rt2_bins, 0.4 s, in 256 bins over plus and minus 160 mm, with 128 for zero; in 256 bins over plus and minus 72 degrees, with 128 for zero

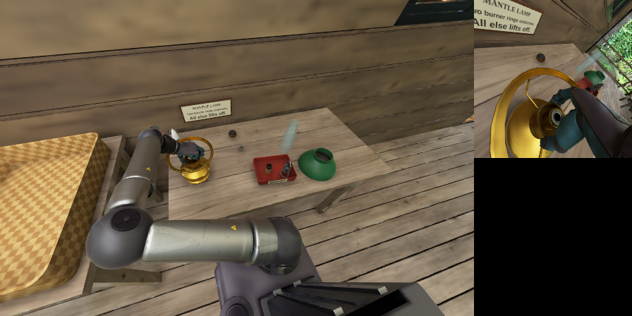R 523 203 128, 1 1 -100, 30 -95 0, 66, tips 13 5 124, 26 86 125, 7 87 125, -10 43 56, -22 42 51. Base. Head -17 52. Camera 13 134 730, 59 -18 -79, -29 -96 0

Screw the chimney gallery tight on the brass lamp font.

0 128 128 128 128 128 128 67 117 88 137 131 149 130 129 147 131 128 128 128 128 128 128 128 128 128 128 128
